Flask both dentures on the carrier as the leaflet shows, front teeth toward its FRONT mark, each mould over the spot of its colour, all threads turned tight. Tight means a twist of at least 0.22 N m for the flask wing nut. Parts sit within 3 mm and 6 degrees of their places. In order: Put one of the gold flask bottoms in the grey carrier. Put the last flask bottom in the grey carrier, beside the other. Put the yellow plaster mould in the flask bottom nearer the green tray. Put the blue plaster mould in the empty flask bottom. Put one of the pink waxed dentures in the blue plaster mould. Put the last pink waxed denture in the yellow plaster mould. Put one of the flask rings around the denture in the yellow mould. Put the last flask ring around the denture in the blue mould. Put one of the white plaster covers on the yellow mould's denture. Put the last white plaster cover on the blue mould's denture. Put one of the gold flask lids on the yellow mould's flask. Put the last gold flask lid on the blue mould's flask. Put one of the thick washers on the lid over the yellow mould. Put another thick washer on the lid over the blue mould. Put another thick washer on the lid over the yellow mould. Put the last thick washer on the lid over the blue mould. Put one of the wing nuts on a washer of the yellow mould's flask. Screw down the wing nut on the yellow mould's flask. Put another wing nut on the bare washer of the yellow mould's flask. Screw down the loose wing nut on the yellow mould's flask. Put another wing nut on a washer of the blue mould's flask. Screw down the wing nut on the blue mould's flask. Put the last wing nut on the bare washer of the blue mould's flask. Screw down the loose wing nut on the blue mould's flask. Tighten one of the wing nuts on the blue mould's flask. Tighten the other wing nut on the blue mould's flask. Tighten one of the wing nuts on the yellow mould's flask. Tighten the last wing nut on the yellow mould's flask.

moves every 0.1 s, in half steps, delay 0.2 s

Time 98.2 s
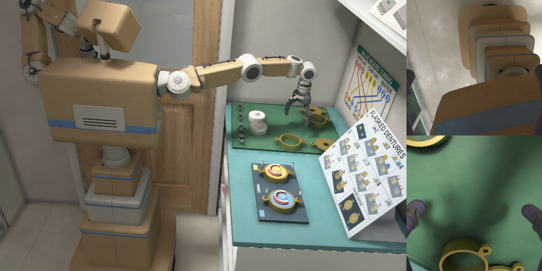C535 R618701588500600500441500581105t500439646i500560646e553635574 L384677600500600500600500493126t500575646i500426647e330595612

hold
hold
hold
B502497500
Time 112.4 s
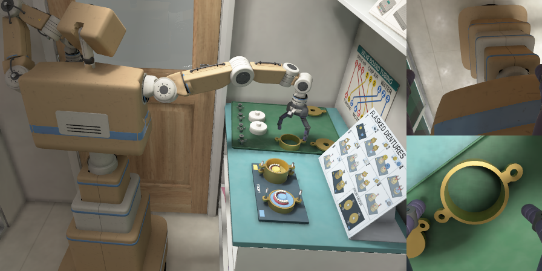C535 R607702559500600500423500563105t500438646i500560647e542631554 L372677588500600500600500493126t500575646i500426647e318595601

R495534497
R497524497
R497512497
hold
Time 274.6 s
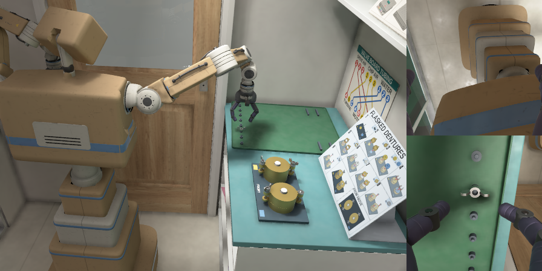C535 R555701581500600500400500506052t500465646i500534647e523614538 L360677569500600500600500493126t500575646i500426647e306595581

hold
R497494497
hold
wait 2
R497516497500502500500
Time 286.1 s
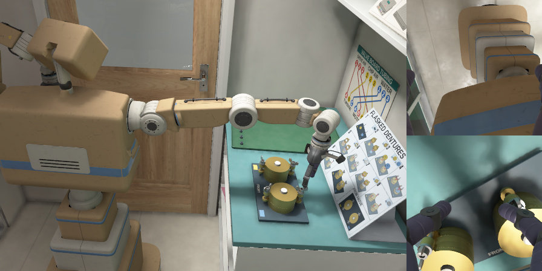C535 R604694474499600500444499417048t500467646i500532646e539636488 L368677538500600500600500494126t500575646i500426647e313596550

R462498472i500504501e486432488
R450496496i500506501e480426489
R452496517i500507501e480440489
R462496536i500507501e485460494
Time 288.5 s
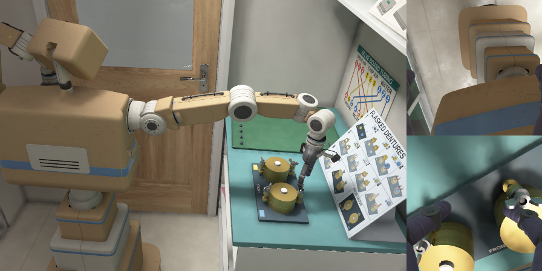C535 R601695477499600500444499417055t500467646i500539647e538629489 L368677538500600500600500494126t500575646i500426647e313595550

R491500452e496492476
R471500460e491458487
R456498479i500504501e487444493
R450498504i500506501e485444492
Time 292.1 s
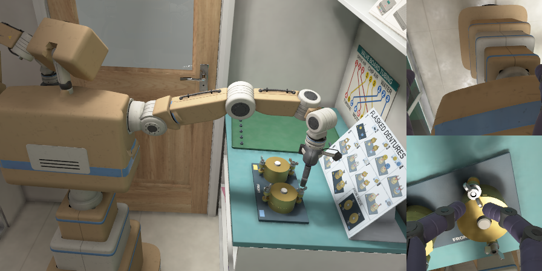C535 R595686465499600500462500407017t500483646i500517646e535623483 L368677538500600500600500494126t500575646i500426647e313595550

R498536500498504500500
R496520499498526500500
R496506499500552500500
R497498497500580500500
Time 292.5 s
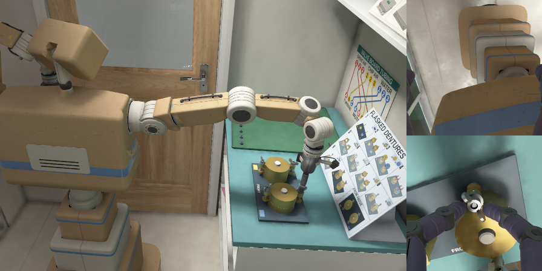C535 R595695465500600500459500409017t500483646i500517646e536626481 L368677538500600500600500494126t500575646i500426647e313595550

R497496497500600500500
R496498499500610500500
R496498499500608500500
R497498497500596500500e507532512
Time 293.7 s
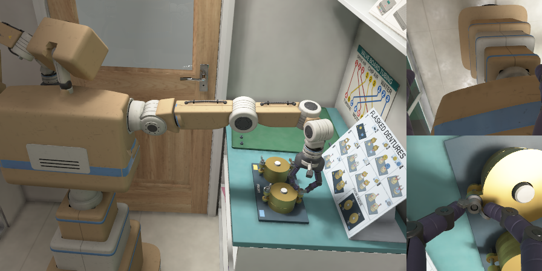C535 R595695465500600500405500531019t500482646i500518647e540637485 L368677538500600500600500494126t500575646i500426647e313595550

hold
R497498497500516500500t500502499i500498499
R497498497500530500500
R497498497500524500500
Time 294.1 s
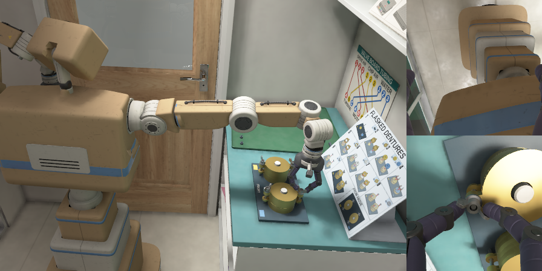C535 R595695465500600500405500531019t500481646i500517647e540637486 L368677538500600500600500494126t500575646i500426647e313595550

hold
Rt500502499
hold
R497496497500504500500
R497496497500518500500t500503500
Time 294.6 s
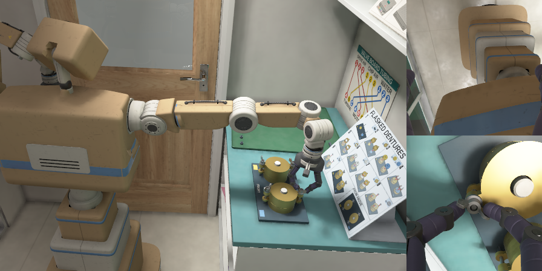C535 R595695465500600500410500543019t500482646i500517647e540637486 L368677538500600500600500494126t500575646i500426647e313595550

R497496497500530500500i500497500
R495496497500524500500
hold
Rt500503499
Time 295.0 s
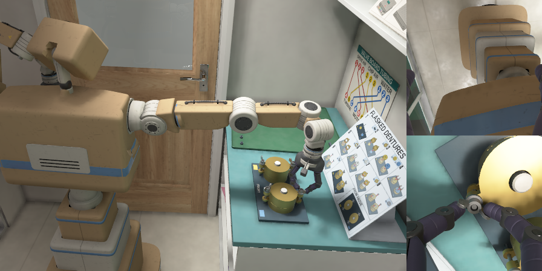C535 R595695465499600500416499554019t500482646i500518647e540637486 L368677538500600500600500494126t500575646i500426647e313595550

Ri500496499
R497498497500504500500
R497498497498518500500
R494498499498530500500i500496498
R494498499500522498500
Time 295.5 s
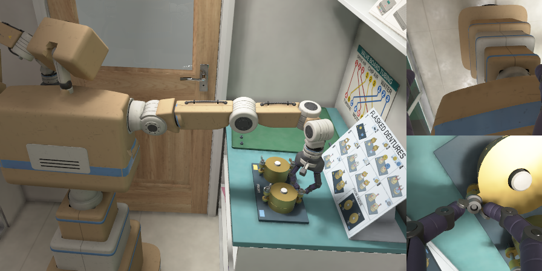C535 R595695465499600500417499555019t500482646i500518647e540637485 L368677538500600500600500494126t500575646i500426647e313595550

Rt500503498
R495498497500504500500
hold
Rt500504499i500496499
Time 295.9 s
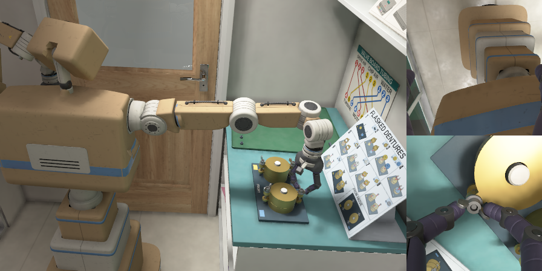C535 R595695465500600500425500566019t500482646i500518647e540638486 L368677538500600500600500494126t500575646i500426647e313595550

R497496497500504500500i500495498
R497496497500518500500t500507498i500490497
R495496497500530500500t500511496i500484494
R495496497500524500500t500510496
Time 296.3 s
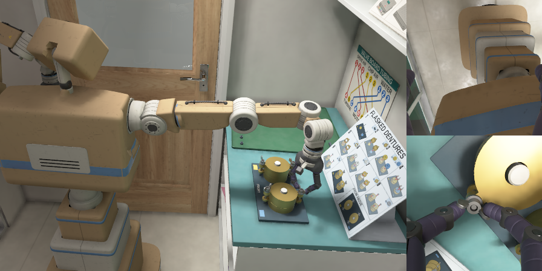C535 R595695465500600500425500566019t500482646i500518646e540638486 L368677538500600500600500494126t500575646i500426647e313595550

Rt500509497i500486495
Rt500507497i500488496
R494496499500504498500t500507498i500489497
Rt500506498i500490497
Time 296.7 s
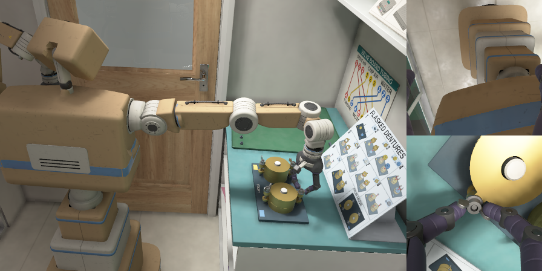C535 R595695465499600500434500575017t500483646i500517646e540638486 L368677538500600500600500494126t500575646i500426647e313595550

hold
R497496497500504500500t500505498i500492497
R497496497500518500500t500504499i500494498
R495496497500530500500
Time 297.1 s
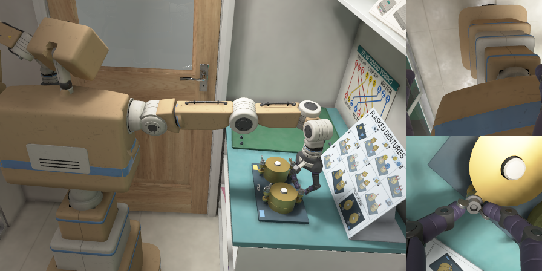C535 R595695465500600500435500576018t500482646i500517647e540638486 L368677538500600500600500494126t500575646i500426647e313595550

R495496497500524500500i500494498e499492498
hold
hold
Rt500503499i500494499
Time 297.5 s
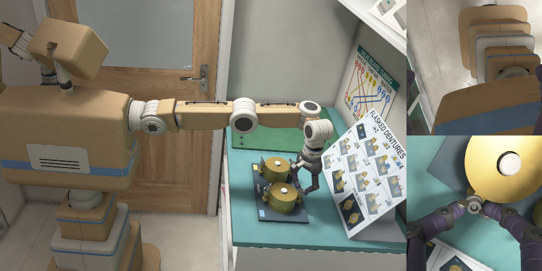C535 R595695465500600500445500584019t500482646i500518647e540637486 L368677538500600500600500494126t500575646i500426647e313595550

R494498499500506500500i500495499
R494498499500518500500
R495498497500530500500i500496499
R495498497500524500500t500503499
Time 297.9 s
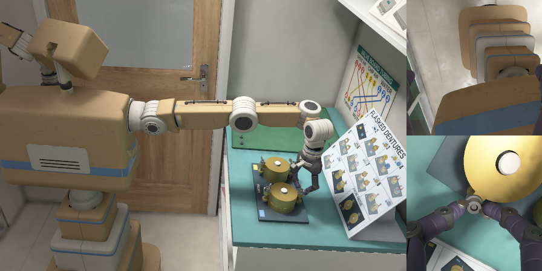C535 R595695465500600500447500585019t500482646i500518647e540637486 L368677538500600500600500494126t500575646i500426647e313595550

R495498497500512500500t500502499i500497499
hold
Ri500497499
R494496499500506500500t500504499i500494498
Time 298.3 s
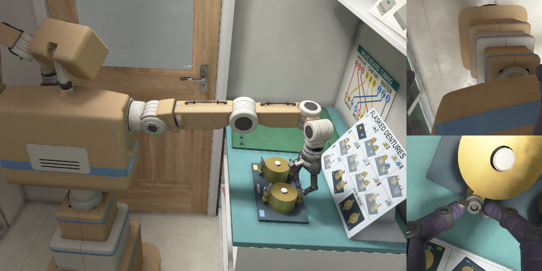C535 R595695465500600500457500590020t500482646i500518647e540637486 L368677538500600500600500494126t500575646i500426647e313595550

R494496499500518500500t500505498i500492497
R495498497500528500500t500506498i500491497
R495496497500524500500
R494496499t500507498i500490497
Ri500489496
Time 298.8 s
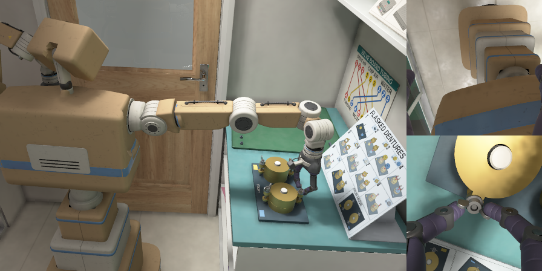C535 R595695465499600500465500594019t500482646i500518647e540638486 L368677538500600500600500494126t500575646i500426647e313595550

hold
R494496499500508500500
R494496499500520500500t500506498i500490497
R494496499500528498500i500491497
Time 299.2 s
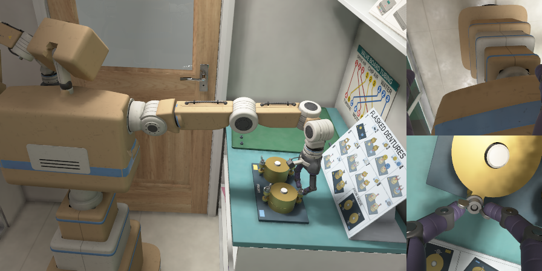C535 R595695465499600500468500595019t500482646i500518647e540638486 L368677538500600500600500494126t500575646i500426647e313595550

R494496499500524498500
Rt500505498
Ri500492497
hold
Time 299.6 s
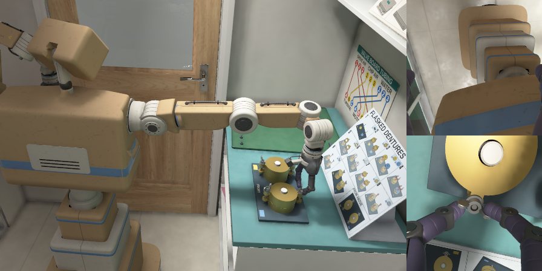C535 R595695465500600500480500598019t500482646i500518647e540638486 L368677538500600500600500494126t500575646i500426647e313595550

R495496497500506500500t500506498i500491497
R495496497500518500500t500507498i500489497
R494496499500526500500t500508497i500487496
R494496499500522500500
Ri500488496
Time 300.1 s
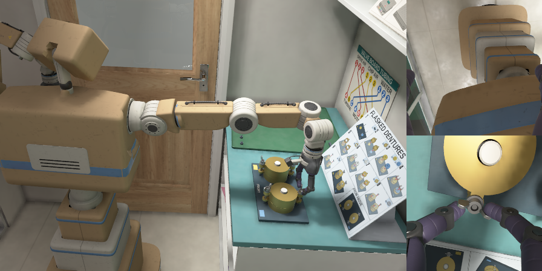C535 R595695465500600500484500599019t500482646i500518647e540638486 L368677538500600500600500494126t500575646i500426647e313595550

Rt500507498i500489497
Rt500506498i500490497
R494496499500508500500i500491497
R494496499500518500500t500505498i500492497
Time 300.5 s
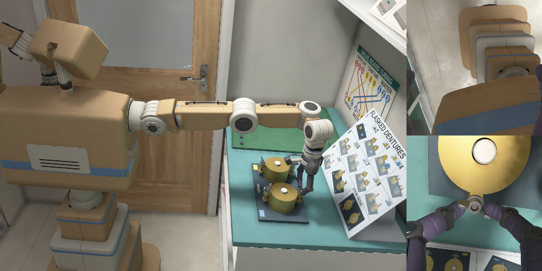C535 R595695465500600500491500600019t500482646i500518647e540638486 L368677538500600500600500494126t500575646i500426647e313595550

R494498499500526500500i500493498e500498502
R494496499500522500500t500504499
Rt500505498i500491497
Rt500507498i500489497
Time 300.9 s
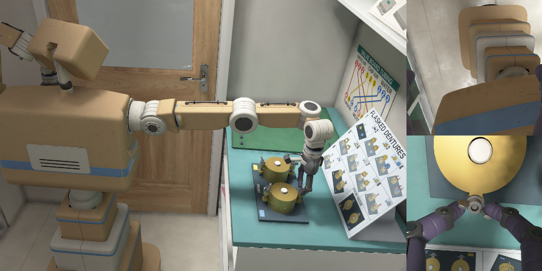C535 R595695465500600500501500600020t500482646i500518647e540638486 L368677538500600500600500494126t500575646i500426647e313595550

hold
R494496499500508500500
R494498499500518500500t500506498i500490497
R494498499500528498500t500505498i500492497
R494498499500524498500t500504499i500494498
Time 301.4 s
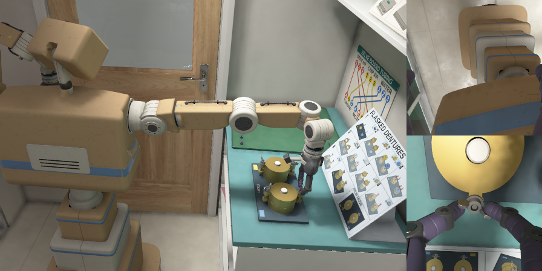C535 R595695465499600500503500600020t500482646i500518647e540638486 L368677538500600500600500494126t500575646i500426647e313595550

Rt500503499i500495499
hold
Rt500504499i500493498
R494498499500508500500
R494498499500518500500i500494498
R494498499500526500500t500503499
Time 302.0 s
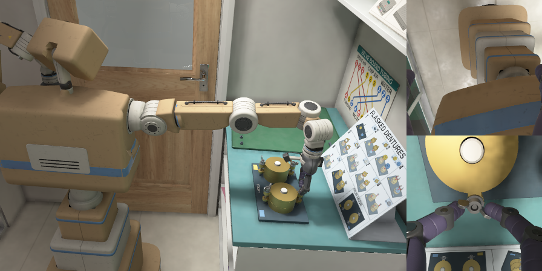C535 R595695465500600500513500599020t500482646i500519647e540638486 L368677538500600500600500494126t500575646i500426647e313595550

Ri500495499
R494498499502512500500
hold
R496498499500508500500i500494498
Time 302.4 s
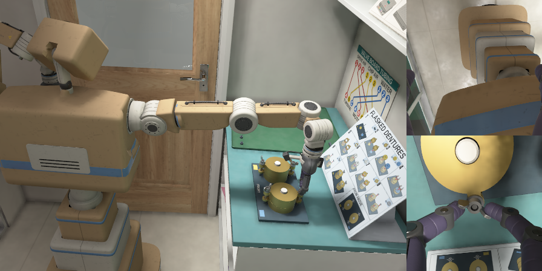C535 R595695465500600500521500598020t500482646i500519647e540638486 L368677538500600500600500494126t500575646i500426647e313595550

hold
hold
R494498499500518500500
R494498499500526500500t500505498i500492498
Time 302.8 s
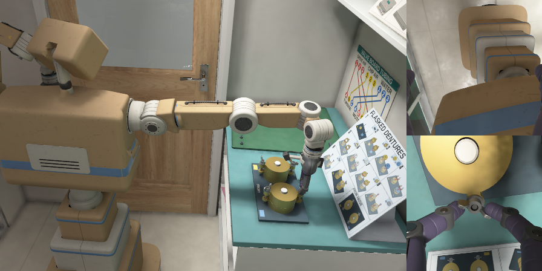C535 R595695465500600500522500598020t500482646i500519647e540638486 L368677538500600500600500494126t500575646i500426647e313595550

hold
R494496499502512500500t500506498i500491497
Ri500490497
Rt500507498i500489497
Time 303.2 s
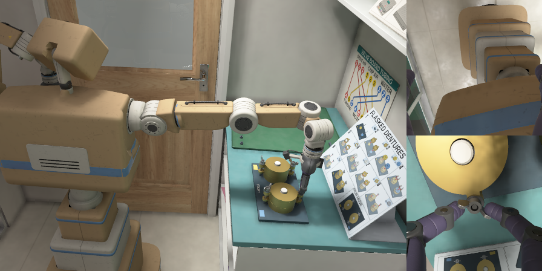C535 R595695465500600500530500595020t500482646i500519647e540638486 L368677538500600500600500494126t500575646i500426647e313595550

R494496499498508500500
R494496499498516500500
R494498499500524500500t500506498i500490497
R494498499500522498500t500505498i500491497
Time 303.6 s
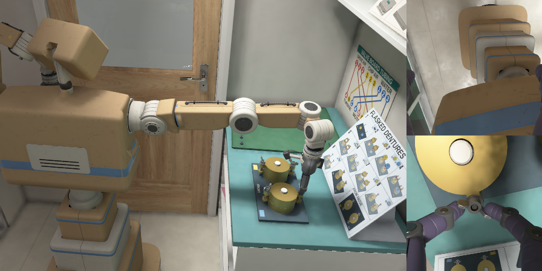C535 R595695465499600500531500595020t500482646i500519647e540638486 L368677538500600500600500494126t500575646i500426647e313595550

Ri500493498
Rt500504499i500494498
hold
R494498499502510500500i500492498
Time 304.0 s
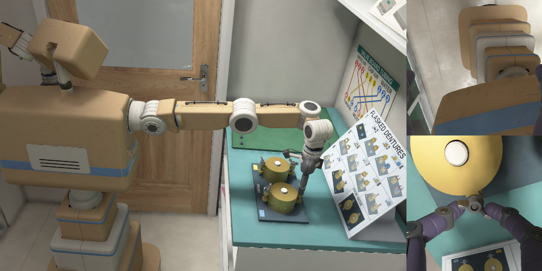C535 R595695465500600500539500592020t500482646i500519647e540639486 L368677538500600500600500494126t500575646i500426647e313595550

R494498499502516500500
R496498499500522500500
R496498499500520500500i500493498
Ri500494498
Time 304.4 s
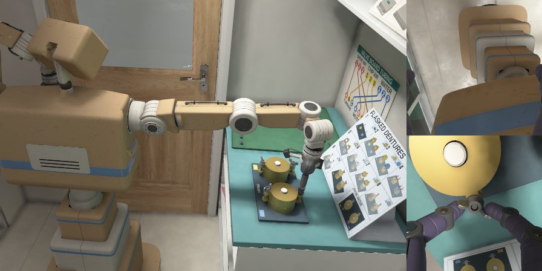C535 R595695465500600500544500590021t500481647i500519647e540638486 L368677538500600500600500494126t500575646i500426647e313595550

Rt500503499i500495499
Ri500496499
R494498499500510500500t500502499
R494498499500516500500
R494498499500522500500i500496499
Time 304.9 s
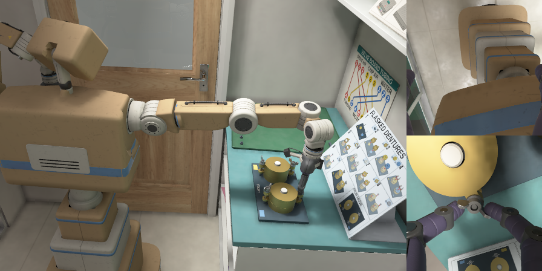C535 R595695465500600500546500589021t500481647i500519647e540638486 L368677538500600500600500494126t500575646i500426647e313595550

R494498499500520500500t500504499i500494498
Rt500505498i500492497
Rt500506498
Ri500491497
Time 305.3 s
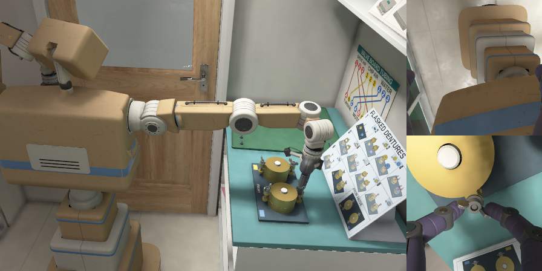C535 R595695465500600500552500585021t500481646i500519647e540639486 L368677538500600500600500494126t500575646i500426647e313595550

R494496499500510500500t500509497i500487496
R494496499500516500500t500510497i500485495
R494496499500524500500e498490500
hold
Rt500509497i500486495
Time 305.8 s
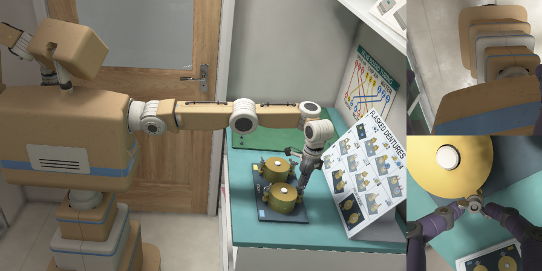C535 R595695465499600500555500584021t500481646i500519647e540638486 L368677538500600500600500494126t500575646i500426647e313595550

Ri500487496
Rt500508497i500488496
Rt500507498i500489497
R494498499500504500500
R494498499500494500500i500490497
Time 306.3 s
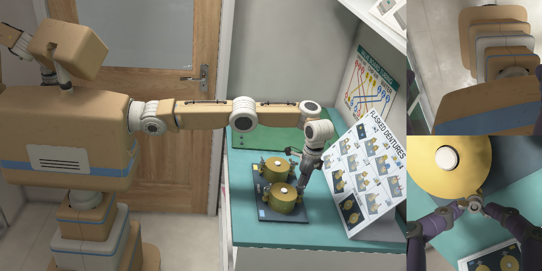C535 R595695465499600500556500583021t500481646i500519647e539637485 L368677538500600500600500494126t500575646i500426647e313595550

R494498499500490500500t500506498
R496494499500490498500t500505498i500492497
R496474499500494498500t500504499i500493498
R493452494t500503499i500494499
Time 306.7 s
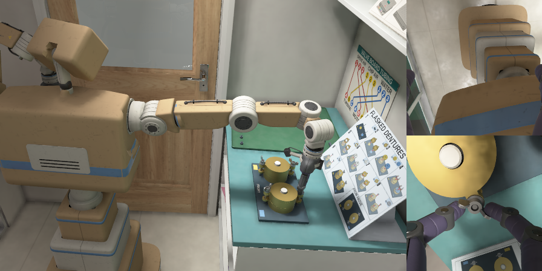C535 R595695465500600500547500588020t500482646i500519647e539636485 L368677538500600500600500494126t500575646i500426647e313595550

R483444469500496500500
R474456440498488500500i500497499
R467476418500484500500t500498500i500503500
R463492408500482500500t500498501
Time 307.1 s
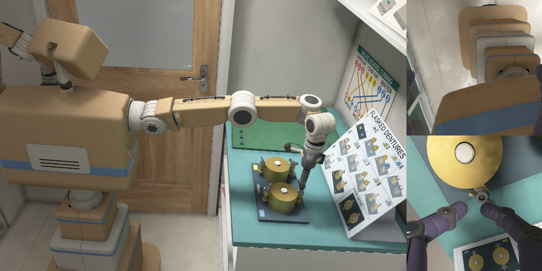C535 R593687461500600500544500590012t500485645i500514646e538631484 L368677538500600500600500494126t500575646i500426647e313595550

R463500408500480502500
R466500415498480501500
R472500431498484500500
R480498450498484500500
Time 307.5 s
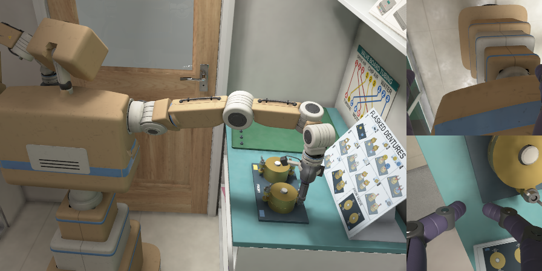C535 R586686441499600501530499595017t500483646i500517646e533625470 L368677538500600500600500494126t500575646i500426647e313596550

R486498472498470500500
R494496490498450500500
R498496500498426500500
R496496499498410500500
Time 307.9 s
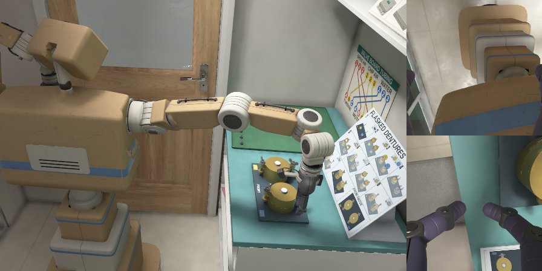C535 R583686434500600501513499599018t500483646i500517646e531623466 L368677538500600500600500494126t500575646i500426647e313596550

R496496499500400500500
R498496500500396500500
R499498498500398498500
R498498500500396498500
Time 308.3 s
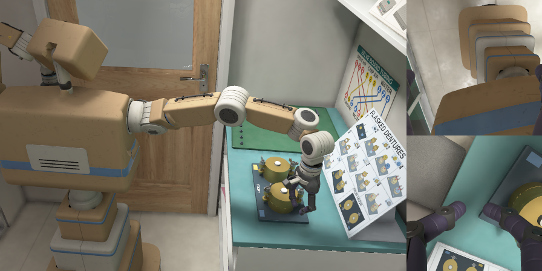C535 R583686434499600500450500587018t500483646i500517646e528618464 L368677538500600500600500494126t500575646i500426647e313595550

R496496499500398498500
R496496499500398500500
R499496498502398500500
R499498498502396500500
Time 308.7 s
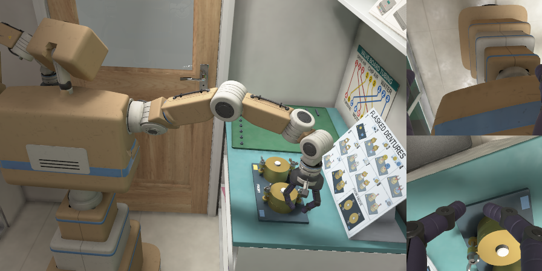C535 R583686434500600499402500520018t500483646i500517646e525612464 L368677538500600500600500494126t500575646i500426647e313595550

R499498498500396498500
R496496499500398498500
R496496499500398498500
R498496500500398498500
